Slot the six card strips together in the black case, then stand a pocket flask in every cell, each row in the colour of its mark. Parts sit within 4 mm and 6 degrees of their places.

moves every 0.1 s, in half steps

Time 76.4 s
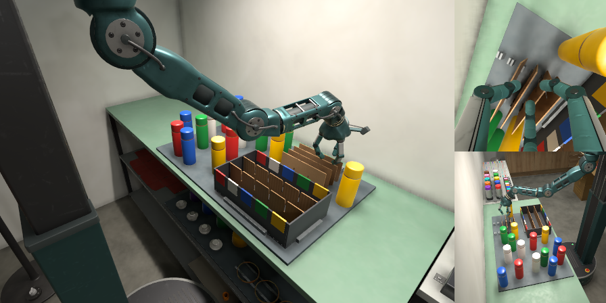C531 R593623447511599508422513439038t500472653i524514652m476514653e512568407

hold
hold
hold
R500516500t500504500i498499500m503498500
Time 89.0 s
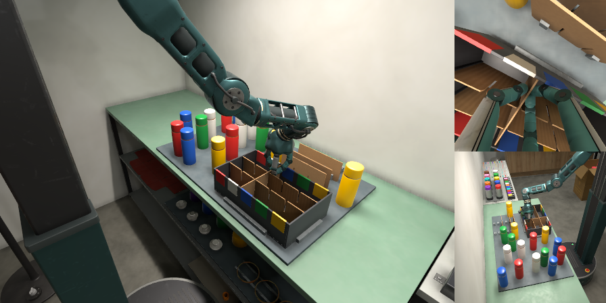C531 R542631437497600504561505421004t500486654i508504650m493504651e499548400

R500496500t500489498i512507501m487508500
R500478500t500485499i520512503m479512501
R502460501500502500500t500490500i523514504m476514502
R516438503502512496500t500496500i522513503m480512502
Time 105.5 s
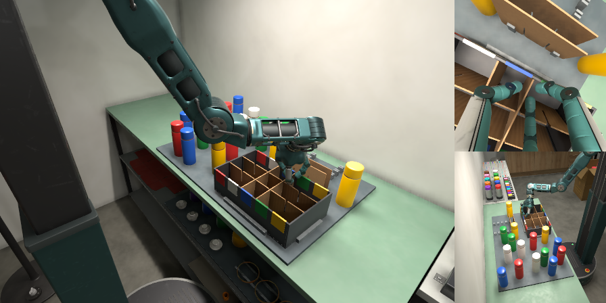C531 R554627425519596519561504421029t500473652i518510652m482510650e490560389

R504450500502514501500t500497501m479512502
R515448505503528499500m493504501
R527462513504546500500m503498501
R536482517504560500500m507496501
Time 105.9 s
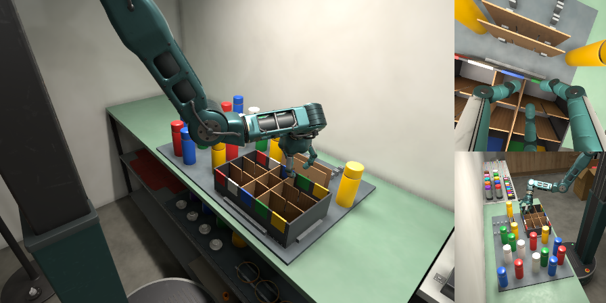C531 R558619426523596516541506409042t500472653i524514652m471517652e487561388

R540494519504568500500m506496501
R542494518504572500500
R541492517504572500500m502499500
R541494517505570498500
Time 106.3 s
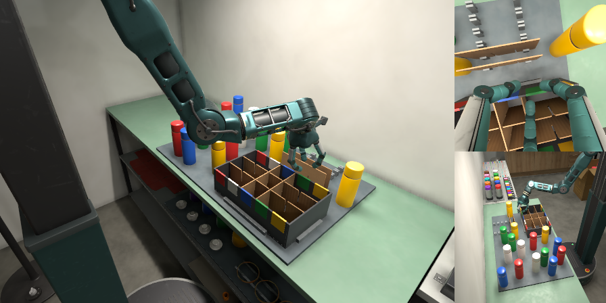C531 R566617430528596506492508401039t500472653i524514652m476514653e485562391

R541494517505570498500
R542494518505572498500
R542494518504572497500
R541496517504570497500
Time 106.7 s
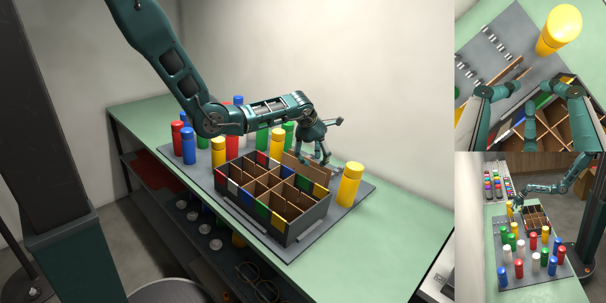C531 R575616433529596494445511417039t500472653i524514652m476514653e487560396

R536504517504562497500
R529516514504550497500
R518530509502532496500
R507538503501516498500
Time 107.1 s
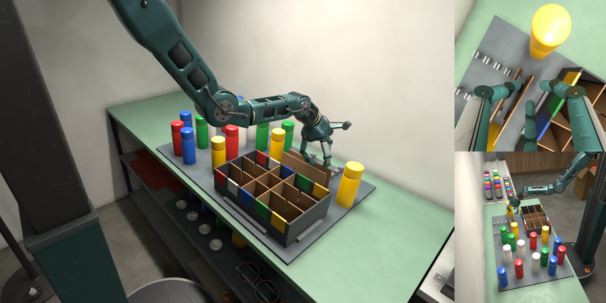C531 R580620435528595487423514438039t500472653i524514652m476514653e492556402

R500530500
hold
hold
hold
hold
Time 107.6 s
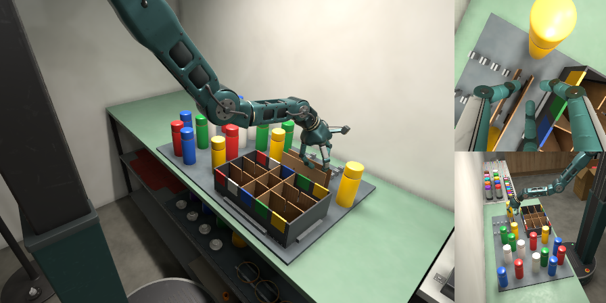C531 R580623435528595487422514439039t500472653i524514652m476514653e493555403

R500516500t500506500i496498500m505497500
R502534501
R502542501t500506500i496498500m505497500
R500538500t500506500i496498500m505497500
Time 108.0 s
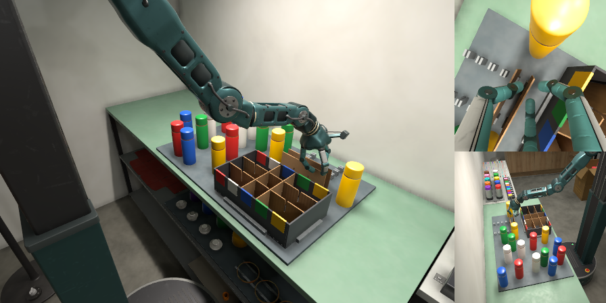C531 R581629435527595487422514439029t500478653i521512652m481511653e496553404

R499524502t500506500i496498500m505497500
R499510502t500506500i496498500m505497500
Rt500506500i496497500m505497500
R498500499t500506500i496497500m505497500
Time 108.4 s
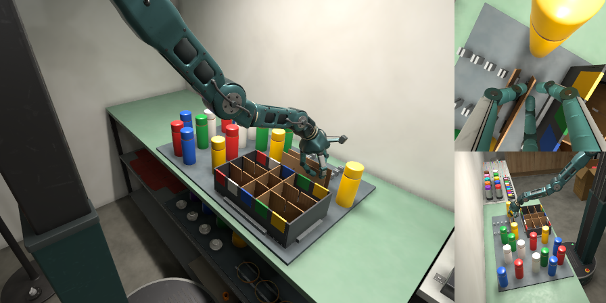C531 R580632435527595487422514439016t500485653i516509653m486508653e497552405

Rt500506500i496497500m505497500
Rt500506500i495497500m505497500
Rt500501499i495497500m506497499
Ri495497500m507496499
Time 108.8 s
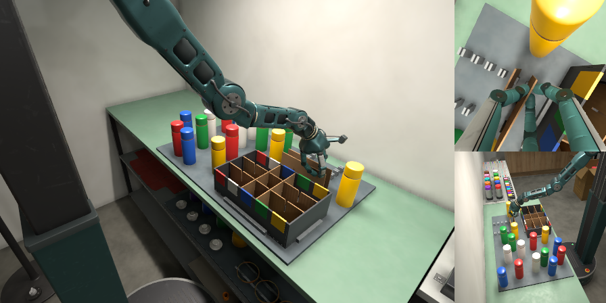C531 R580632435528595487422514439007t500489654i511506653m489506654e497552405

Ri495497499
Ri495497499
Rt500503499i498499499m504498498
R500496500t500512494i489493492m515492490
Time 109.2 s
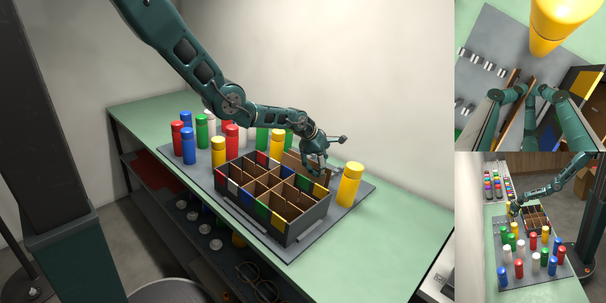C531 R580632435527595487422514439003t500487653i507504653m493504654e497552405

R502480501t500520489i479488484m525486481
R502458501t500525484i473485477m530483474
R500426500t500524485i474485479
R499400497500496500500
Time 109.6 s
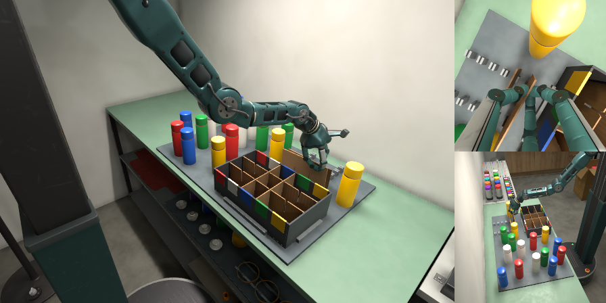C531 R580624435527595487422514439000t500489652i505503651m494503653e494555403

R496394494500486500500
R491406487499476502500
R488430479498464504500
R485456475497456505500
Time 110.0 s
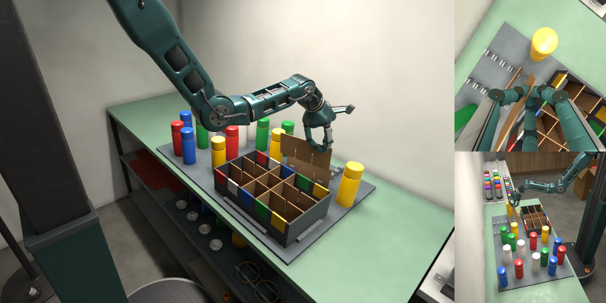C531 R579605433529595491433513427000t500489652i505503651m494503653e490558399

R484476473496450505500
R483488474496448505500
R483494474496448505500
R484496473497448505500
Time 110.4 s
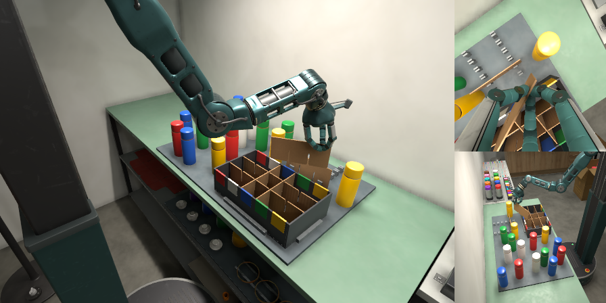C531 R575601428528596498463509408000t500489652i505503651m494503653e490559394

R484496473497448505500
R484496473496448505500
R484496473495448502500
R483496474495450502500
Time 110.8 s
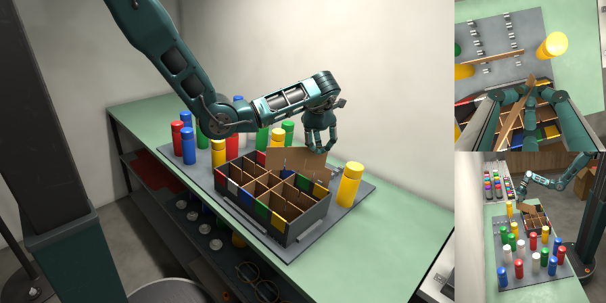C531 R572600422525597505499506400000t500489652i505503651m494503653e493558390

R483496474494450504500
R483496474494450504500
R483496474495448502500
R483498474495448502500
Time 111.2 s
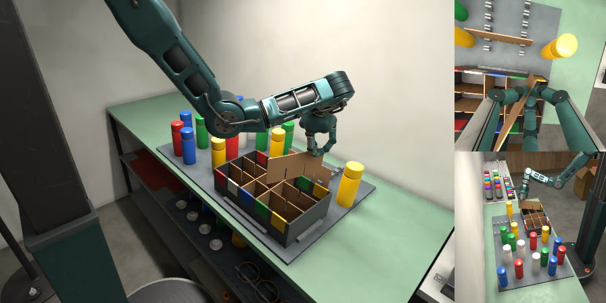C531 R568600417521597510534502406000t500489652i505503651m494503653e497556387

R483502474495452502500
R486508478495458502500
R490522484496470503500
R495530491497484501500
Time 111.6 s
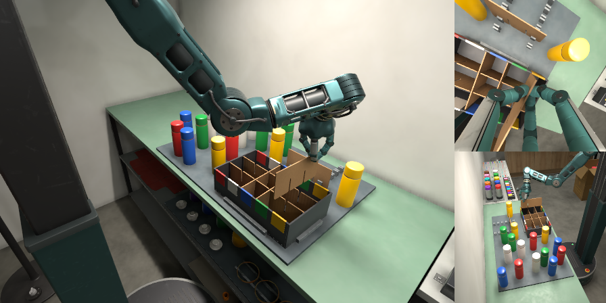C531 R565601413517598513560500420000t500489652i505503651m494503653e501553386

R497524496499494502500
hold
hold
hold
hold
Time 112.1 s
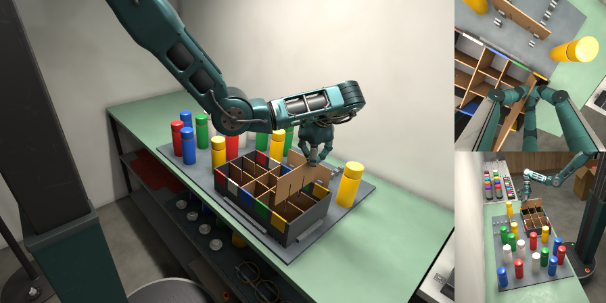C531 R565605412515598513562500422000t500489652i505503651m494503653e501553386

R500500500499500502500
R500500500499502506500
R500500500500504509500
R500502500501504507500
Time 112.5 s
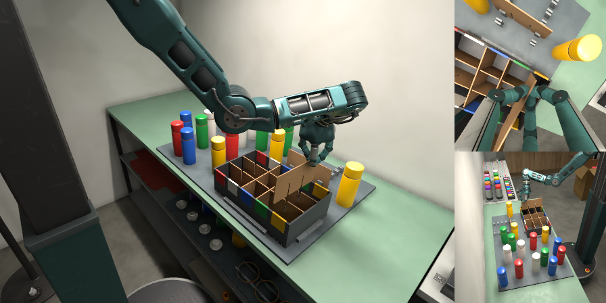C531 R565605412512599512561503421000t500489652i505503651m494503653e503552386

R500516500500502504500
R502528501
R503524504
R505512504
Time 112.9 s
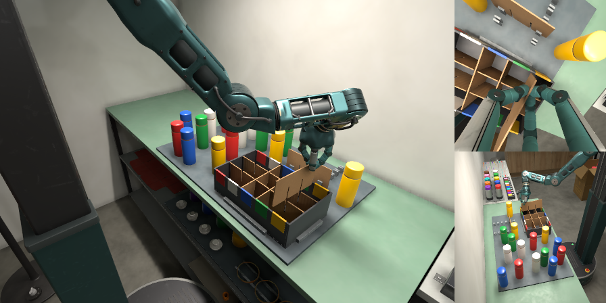C531 R565609413510599512560504420000t500489652i505503651m494503653e504551386

R502504501504500497500
R497502496505500494500
R494502495507500490500
R492506494507500490500
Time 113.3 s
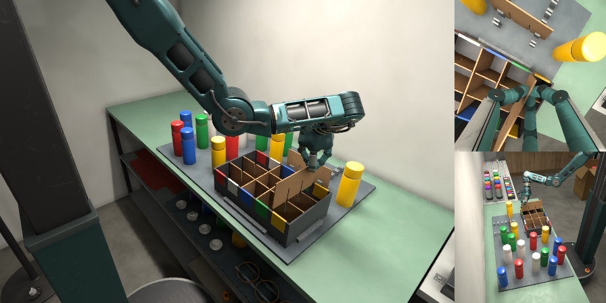C531 R565609412515598516561504421000t500489652i505503651m494503653e502553385

R493518497
R496524498
R500520500
hold
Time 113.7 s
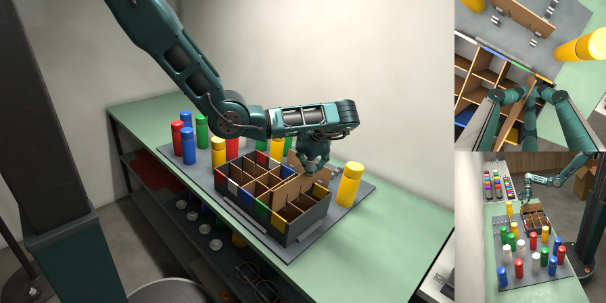C531 R564613412516597517561504421000t500489652i505503651m494503653e499554384

hold
hold
hold
hold
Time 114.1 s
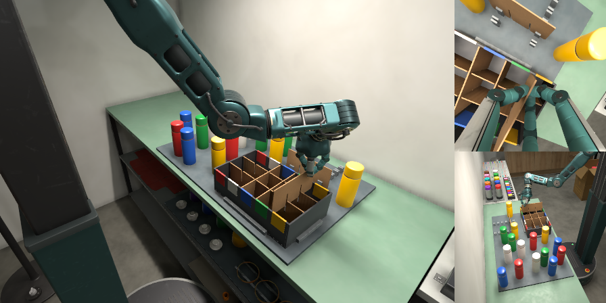C531 R564613412516597517561504421000t500489652i505503651m494503653e499554384

R500516500
R500534500
R500544500
R500544500
